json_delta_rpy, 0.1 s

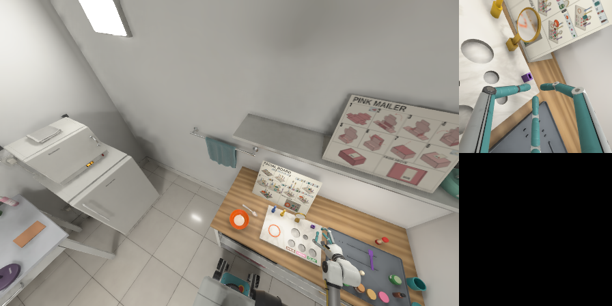R 527 -425 84, 78 13 -62, 43 -83 37, 24, tips 0 -19 198, 16 9 198, -15 9 198. Base. Camera 51 20 1163, 62 25 -74, 36 -93 0

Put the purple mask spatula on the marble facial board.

{"arm": {"position": {"x": -2.0, "y": -19.7, "z": -2.5}, "rotation": {"roll": 0.4, "pitch": 5.6, "yaw": -2.9}, "grip": 0.09, "thumb": {"thumb_x": 0.0, "thumb_y": 5.6, "thumb_z": -1.6}, "index": {"index_x": -6.2, "index_y": -4.4, "index_z": -2.8}, "middle": {"middle_x": 5.4, "middle_y": -4.3, "middle_z": -2.8}}}
